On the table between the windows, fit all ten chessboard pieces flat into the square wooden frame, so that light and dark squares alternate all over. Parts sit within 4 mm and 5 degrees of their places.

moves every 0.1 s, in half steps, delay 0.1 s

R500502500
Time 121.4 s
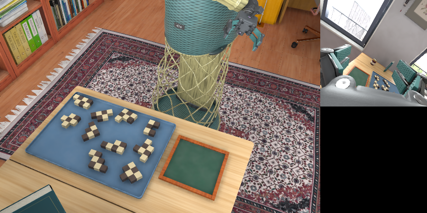C548 R577656477472507404407472525112e486601525

Re489506497
Re481528483
Re476542475
Re477544474
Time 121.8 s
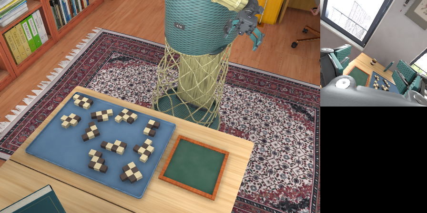C548 R577656477472507404407472525112e483607521

Re480546475
Re483540480
hold
hold
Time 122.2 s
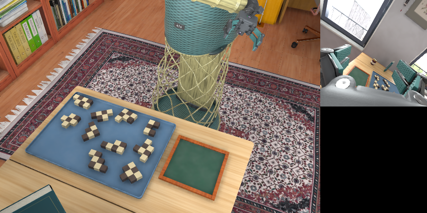C548 R577657477472507404407472525112e480616516

hold
R501502502
B500500508
B500500525
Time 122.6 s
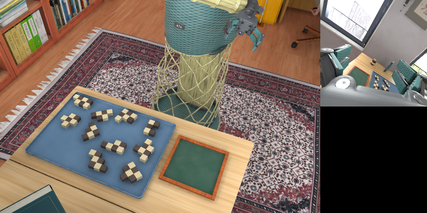C548 R578656477473507404407472524112e481616515

R503502501 B500500542
B500500553
R504504500 B500500555
B500500547
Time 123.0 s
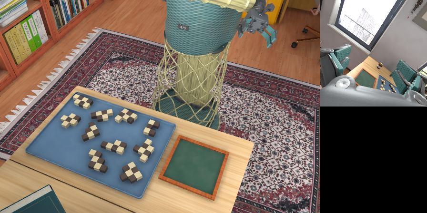C548 R599657482488507401404472510112e497616506

B500500531
B500500513
R495500499
hold
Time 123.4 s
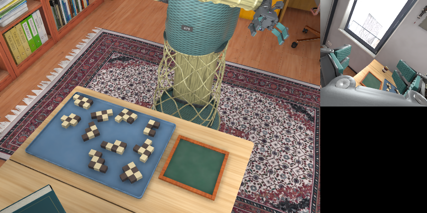C548 R606656485493507400404472505112e503616503

R498502501
hold
hold
R500502500
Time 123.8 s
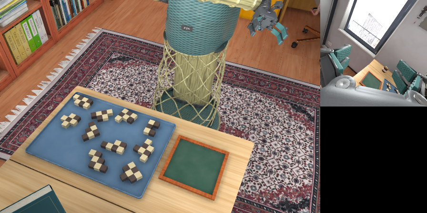C548 R605656485493507400404472505112e503616503

hold
hold
R489502497e486470515
R473502493e476444530
R452502486502502499500e461428540
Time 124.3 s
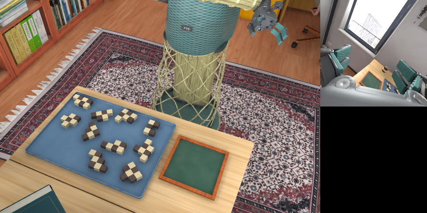C548 R604657485493506400404472505112e501610506

R435502480503502498500e446418550
R417502475508504498500e431408564
R402502472513508495500e423402578
R394502470517510493500e409424570
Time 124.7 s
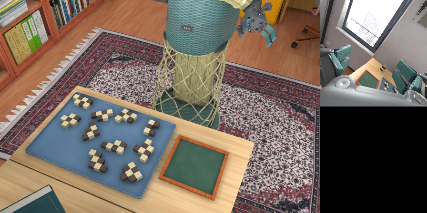C548 R588657480491510401404474506112e488592519

R394502470518510494500e391468544
R394504466518510494500e380498525
R394506466517510493500
R396502469515510491500
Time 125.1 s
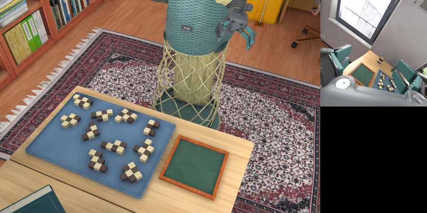C548 R565657473485522404403478510112e464590525

R397502471517512493500
R396504469515512494500
R395504467514510492500
R395504467514510492500
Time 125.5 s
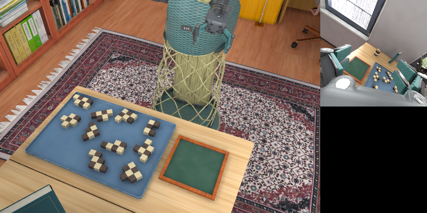C548 R541657466479534408403482515112e439596532

R396502469514510492500
R397502471515510491500
R399504471515510491500
R407510472512510493500
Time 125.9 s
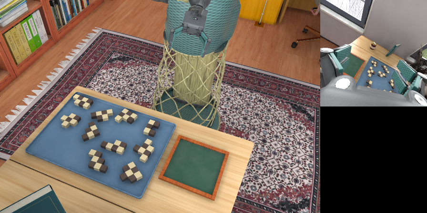C548 R518657460476546414403487521112e419602542

R417518475510508494500
R434540479511508491500
R444568484511510491500
R457592486514510492500e473548490
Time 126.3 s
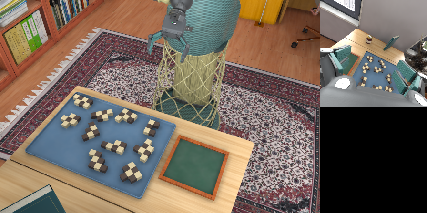C548 R501663455474555420404492526112e407611547

R469604491514510492500
R478610494513510490500
R485610498513510490500
R487610498513510490500
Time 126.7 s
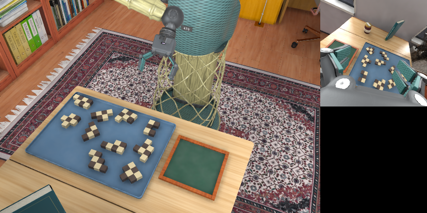C548 R494686453472564428406496533112e404623541

R493610500513510490500
R496606500511508491500e495552475
R498594501508504493500e495548480
R498576501504502495500e496538486
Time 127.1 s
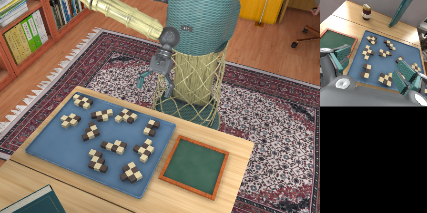C548 R492709452473572436408499538112e403635535

R501562502
R501544502502502499500
R500530500
R500514500500500500500
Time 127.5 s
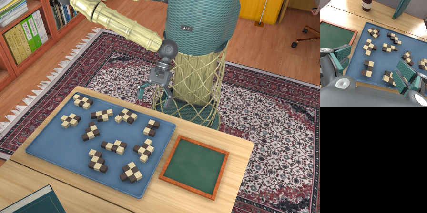C548 R492721452473573438408500540112e403641532

hold
hold
hold
hold
hold
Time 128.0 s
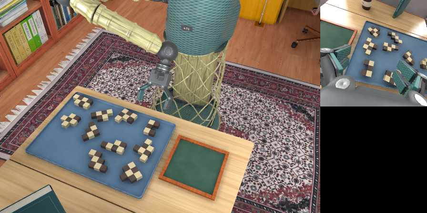C548 R492722452473573438408500540112e403642532

hold
hold
hold
R502504499
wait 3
R497502490500500500460
R492502479
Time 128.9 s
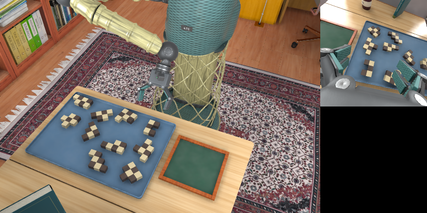C548 R492722452473573438408500540112e403642532

R491508473
R491516473500500500511
R493536476
R495556484
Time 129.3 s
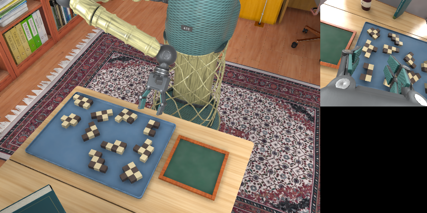C548 R490724446473573438408500540084e404644530

R497570490
R499574494500500500460
R501566497500500500460
R500554500500500500460
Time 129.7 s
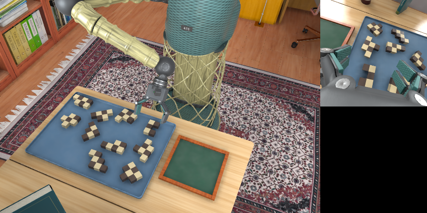C548 R489739444473574438408500540102e405653527

R500540500500500500476
R500526500
R501514502
hold
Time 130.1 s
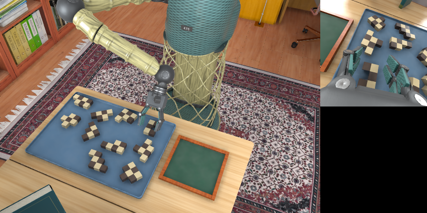C548 R489746444473574438408500540068e405657525

hold
hold
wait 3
R498512501500498500500
R498522501
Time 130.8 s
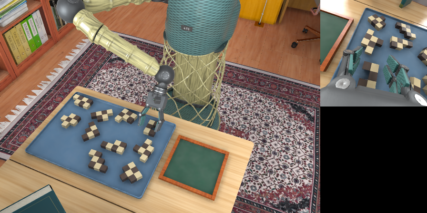C548 R489747444473574438408500540068e405657526

R498526501
R500524500
R500520500
R500514500
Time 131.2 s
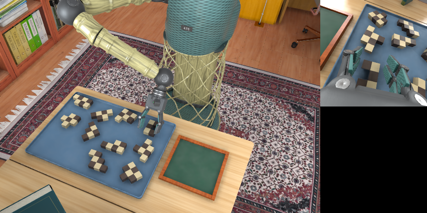C548 R489752444473574438408500539068e405660525

hold
hold
R500502500500500500460
R500502500500500500460
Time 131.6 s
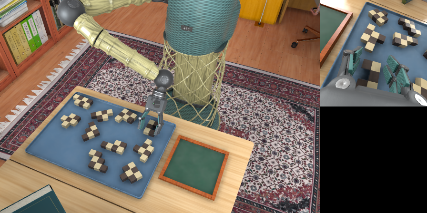C548 R489753444473574438408500539068e405661525

R500502500500500500460
R501502502500500500460
R501502502500500500490
R502502499500500500490
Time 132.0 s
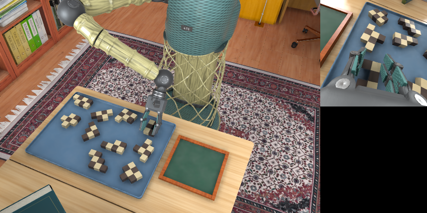C548 R489753444473574438408500539050e405661525

R502500499500500500490
R500490500
R500478500
R503466498
R510458489500498500500
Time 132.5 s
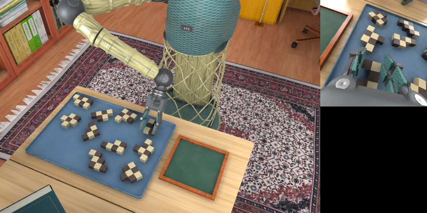C548 R489749444474574438408500539050e405658526

R524464474500490500500e504474500
R538478461500480500500
R544488453500472500500
R547494449500466500500
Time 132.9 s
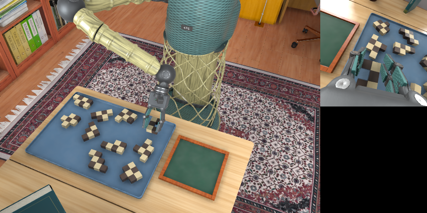C548 R495742438480574436404500529050e408655523

R547498449499462498500
R548500451499462498500
R547502449499462498500
R547502449499462498500
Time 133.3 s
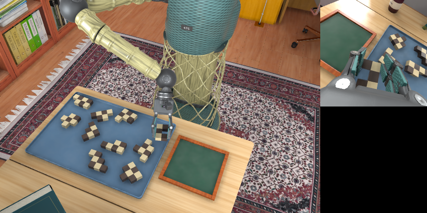C548 R505742427498574433400500503050e411654521

R548502451499460498500
R548500451500460500500
R547500449500462500500
R548502451499462498500
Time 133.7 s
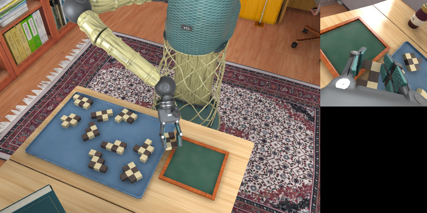C548 R515742415517574435404500474050e418651516

R546504452499462498500
R544502453500462500500e551462477
R543500456500466500500e553468476
R539500460500470500500e543482479
